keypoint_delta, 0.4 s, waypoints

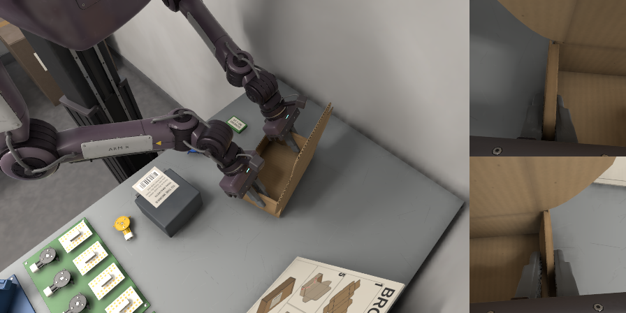R 57 701 323, 52 79 -31, -52 0 -86, 13. L 165 726 500, 52 80 -32, -52 0 -86, 9. Base. Camera 749, -1 84 54, 100 2 0

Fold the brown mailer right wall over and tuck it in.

R500501501496501494501500503 L499503502504499502500499494 B500500500
